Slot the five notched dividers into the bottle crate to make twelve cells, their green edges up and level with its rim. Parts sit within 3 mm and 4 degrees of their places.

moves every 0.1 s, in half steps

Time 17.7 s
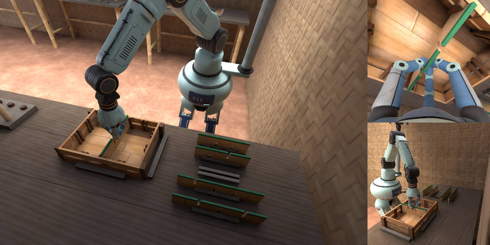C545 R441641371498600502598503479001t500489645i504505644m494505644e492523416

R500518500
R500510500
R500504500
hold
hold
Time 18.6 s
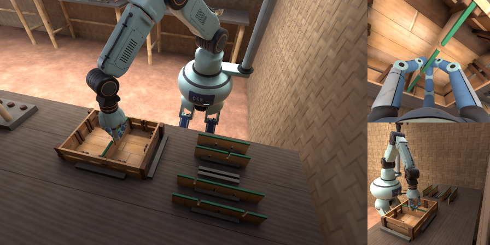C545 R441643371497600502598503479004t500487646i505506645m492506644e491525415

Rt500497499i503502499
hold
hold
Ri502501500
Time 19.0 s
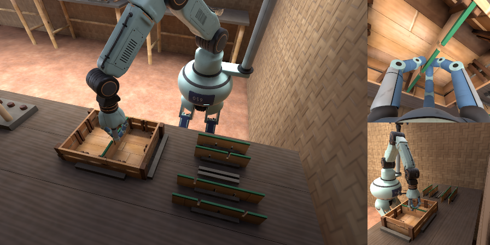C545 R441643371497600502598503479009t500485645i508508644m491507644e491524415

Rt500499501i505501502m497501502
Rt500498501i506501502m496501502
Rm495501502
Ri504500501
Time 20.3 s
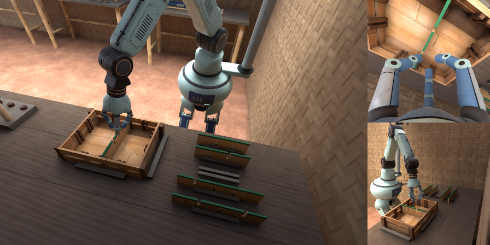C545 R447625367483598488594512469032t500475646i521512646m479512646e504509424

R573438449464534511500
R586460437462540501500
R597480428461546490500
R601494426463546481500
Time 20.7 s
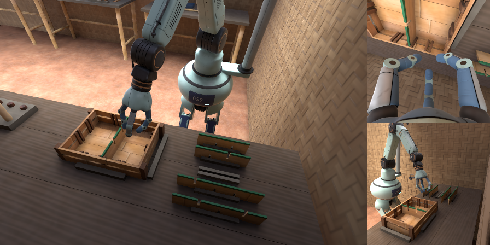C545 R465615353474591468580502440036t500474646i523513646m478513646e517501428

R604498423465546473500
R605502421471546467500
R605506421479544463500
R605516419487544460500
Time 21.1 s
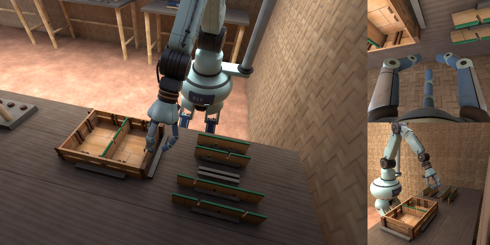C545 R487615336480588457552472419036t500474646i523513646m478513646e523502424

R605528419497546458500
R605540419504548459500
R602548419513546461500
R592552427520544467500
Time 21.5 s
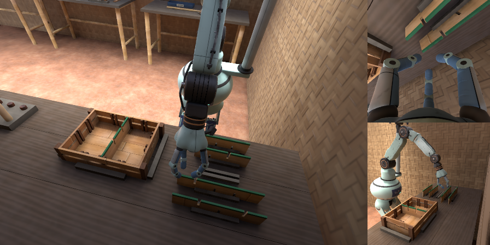C545 R510623319492593464511465407036t500474646i523513646m478513646e527513409

R582552436525540474500
R567548444528534482500
R549542458530526489500
R533532471532518493500
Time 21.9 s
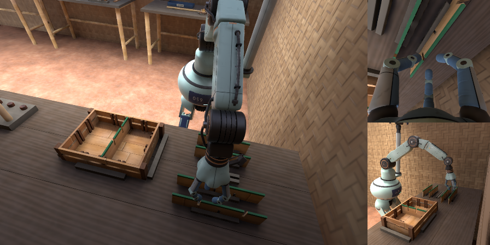C545 R526633307499599487482487403036t500474646i523513646m478513646e532533393

R520522483530510496500
R509510492517504499500
hold
hold
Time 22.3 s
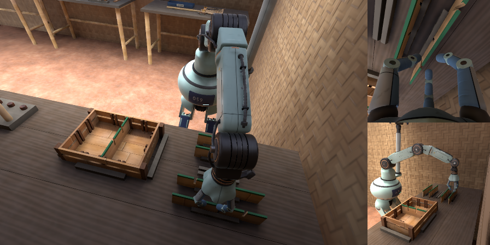C545 R528636305500600501477501403036t500474646i523513646m478513646e533545387

hold
hold
R500510497t500504500i497498500m503498500
R500520500
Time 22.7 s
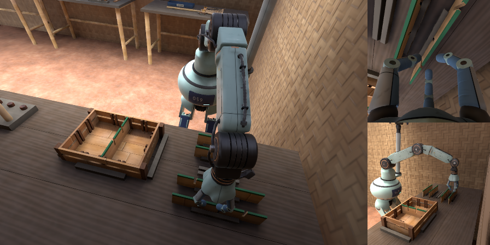C545 R528637305500600501477501403035t500475646i522513646m478513646e533546387

R500530500t500504500i497498500
R500534500t500504500i497498500m503498500
R500530500t500504500i497498500m503498500
R500522500t500504500i497498500
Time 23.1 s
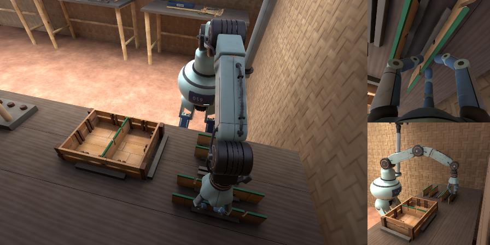C545 R528643305500600501477501403025t500480646i519511646m482511646e533549385

R500512500t500504500i496498500m503498500
Rt500504500m503498500
Rt500504500i496498500m503498500
Rt500504500i496498500m503498500
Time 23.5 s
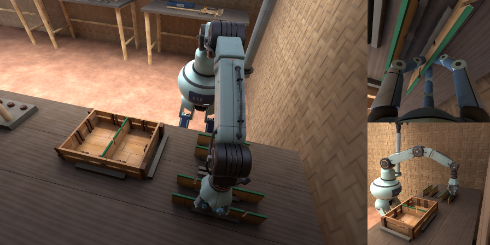C545 R528645305500600501477501403017t500485646i515509646m485509646e533550385

Rt500504500i496498500m503498500
Rt500504500i496498500m503498500
Rt500499500i496497500m504498500
Rt500505498i494496497m506497497
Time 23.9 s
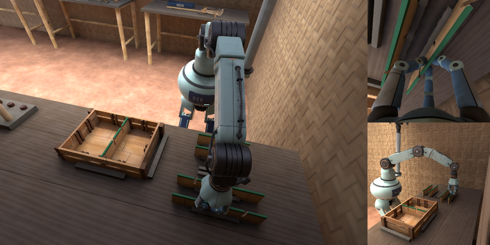C545 R528645305500600501477501403011t500488647i511507647m488507647e533550385

Rt500515492i484489489m517490489
Rt500524485i476485480m524485481
Rt500521486i481486484m518487485
Rt500521487i483486486m515487488
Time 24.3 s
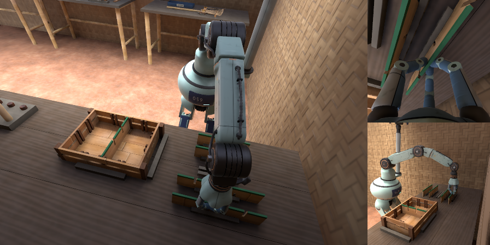C545 R528645305500600501477501403001t500490646i505506644m494506643e533550385

Rm515486488
Rt500522487i483484485m516485487
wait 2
R500484500t500526483i479482481m519482483
R500466500t500527482i478481480m520481482
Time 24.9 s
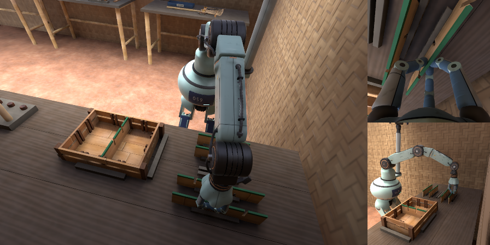C545 R528643305500600501477501403001t500490646i505506644m494505643e533549385

R500444500t500527481m520481481
R500424500i479480479
R499414502t500527482m519481481
R496418505
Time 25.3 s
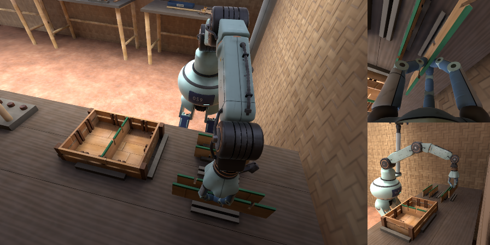C545 R528626305500600500477500403001t500489646i505505644m494505643e533542388

R487438510
R476458519i480480480m519481482
R463480531
R452492540
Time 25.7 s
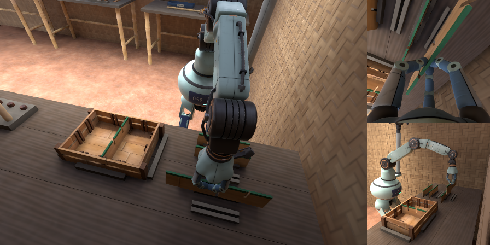C545 R522619310500600500477500403001t500489646i505505644m494505643e531533393

R437498551t500527481m518480482
R425500562
R413500570i481480481m517480483
R406498578
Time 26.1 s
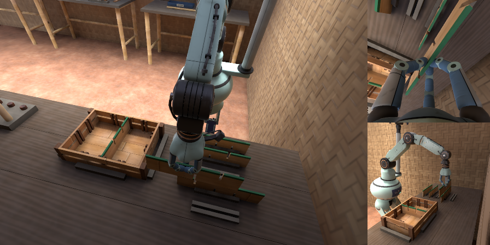C545 R504619325500600500477500403001t500489646i505505644m494505643e524523401

R404498581
R404500581
R401500581502502501500i482479482m516480484
R402498580
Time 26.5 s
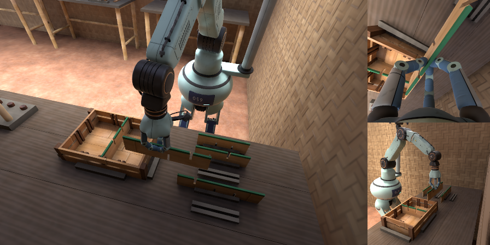C545 R483619343500600500477500403001t500489646i505505644m494505643e516515411

R402498580
R403500582t500528480i483479482m515480484
R403500582
R404500581
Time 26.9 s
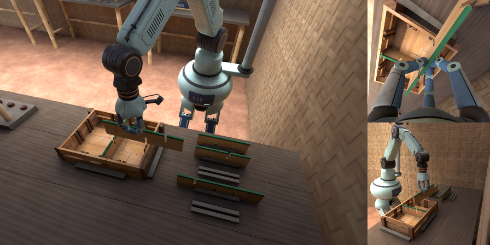C545 R462619360500600500477500403001t500489646i505505644m494505643e507511419

R405500579
R409500575i484479483m514479485
R420502565
R435504554502500501500
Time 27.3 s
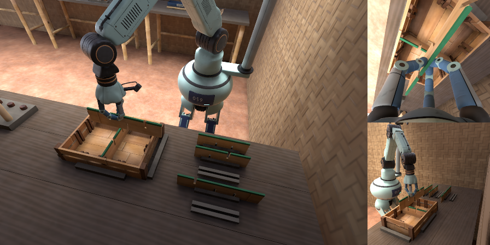C545 R443619376500600500477500403001t500489646i505505644m494505643e499511425

R446508544
R460510534t500529479i485479483m513479485
R472508523500500503500
R484506513i485478484m512479486
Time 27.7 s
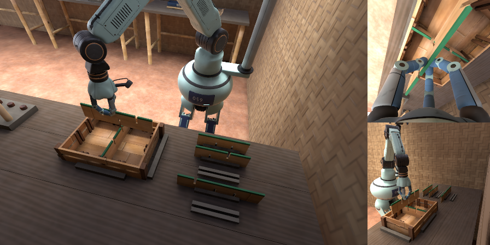C545 R435621383499600500477500403001t500489646i505505644m494505643e494512427

R495504506
R499502502502500501500
hold
Ri486478484m511478487
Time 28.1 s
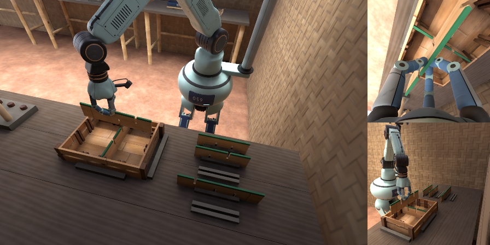C545 R434622383499600501477501403001t500489646i505505644m494505644e494513427

hold
R500498500
hold
Rt500530478i487478484
R500500500
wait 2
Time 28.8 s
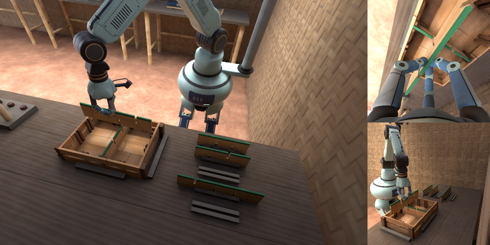C545 R434621383499600501477501403001t500489646i505505644m494504644e494512427

R501504498500498500500
R500508497500496500500
R500512497
R501514498
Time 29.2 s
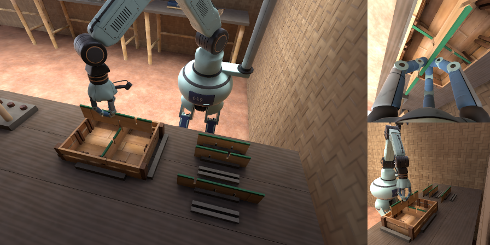C545 R434624383499600501478501402001t500489646i505505644m494504644e493513426

R503512500
R503510500500500497500
R500508500498500496500m510479487
R497510500498500496500
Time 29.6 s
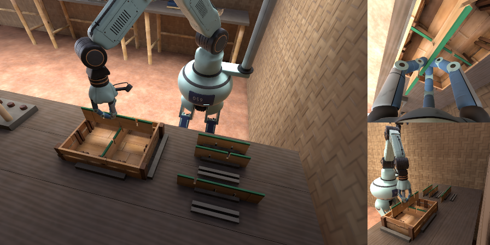C545 R435626383501600500478500402001t500489646i505505644m494504644e492515426

R496508502498500496500
R499508502500500497500
R499514502
R500524500
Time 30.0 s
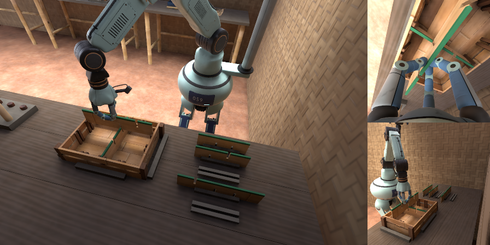C545 R434629383502600500478501402001t500489646i505505644m494504644e491516425

R500532500
R500538500
R500540500
R500538500
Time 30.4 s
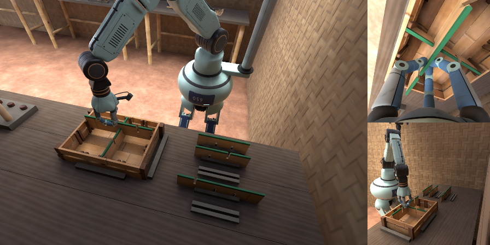C545 R434637383502600500478501402001t500489646i505505644m494504644e488520423

R500532500t500531477i488478485m510479488
R500524500
R500518500
R500510500
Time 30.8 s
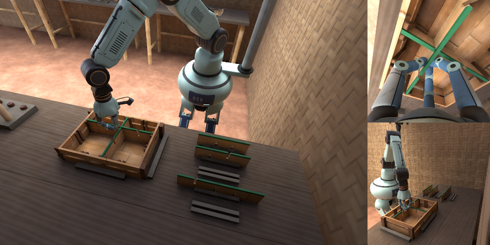C545 R434642383502600500479501402001t500489646i505505644m494505644e486523422

R500504500
hold
hold
Rt500524484i488485489m510486491
Rt500509495i496494497m503495497
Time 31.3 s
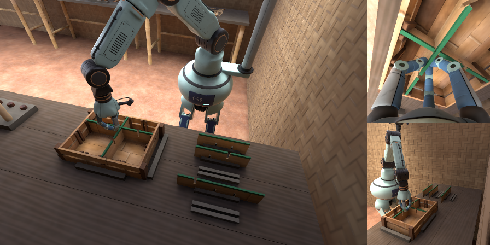C545 R434643383502600500478501402001t500489646i505505644m494505644e486523421

Rt500499500i501500500m499500500
Rt500497500i503501500m497501500
Rt500496500i504502500m496502500
hold
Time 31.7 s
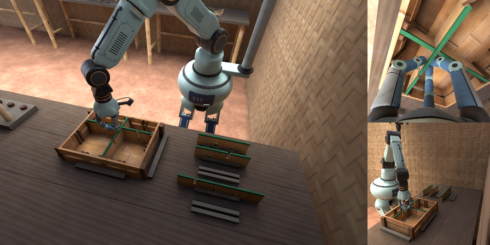C545 R434643383502600500479501402009t500485646i508507645m491506644e486523421

hold
hold
hold
hold
